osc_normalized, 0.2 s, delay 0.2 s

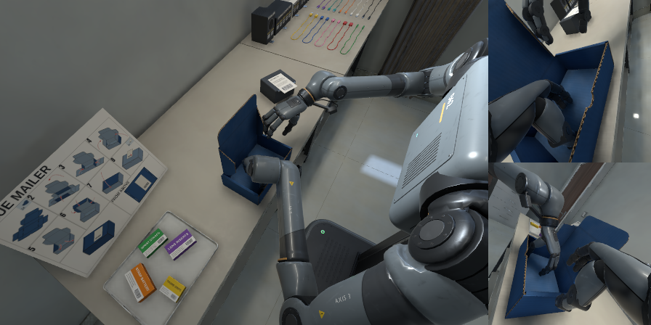R 476 -97 920, 22 37 -90, 48 76 43, 62, tips 17 8 124, 27 88 124, 6 84 125, -16 87 121. L 470 44 821, -5 5 -100, -74 67 7, 62, tips 16 -7 124, 27 -87 124, 6 -85 124, -16 -87 121. Base. Camera 270 418 1565, 31 -45 -84, -85 -52 -4

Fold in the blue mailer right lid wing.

[0.100, 0.032, -0.039, 0.000, 0.001, 0.095, -0.30, 0.000, 0.000, 0.000, 0.000, 0.000, 0.000, 0.000, 0.000, 0.000, 0.000, 0.000, 0.000, 0.000, 0.000, 0.000, 0.000, 0.000, 0.000, -0.44, 0.000, 0.000, 0.000, 0.000, 0.000, 0.000, 0.000, 0.000, 0.000, 0.000, 0.000, 0.000, 0.000, 0.000, 0.000]
